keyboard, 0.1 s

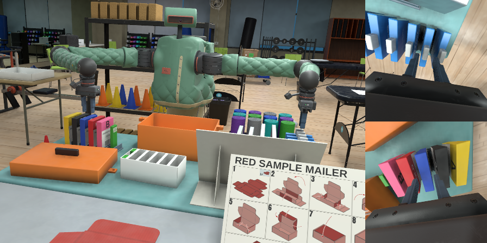R -442 393 1529, 0 100 0, -95 0 32, 36. L 572 394 1429, 0 100 0, 23 0 97, 32. Camera 586, 1 27 96, 100 -5 0

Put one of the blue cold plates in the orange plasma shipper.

L> f3
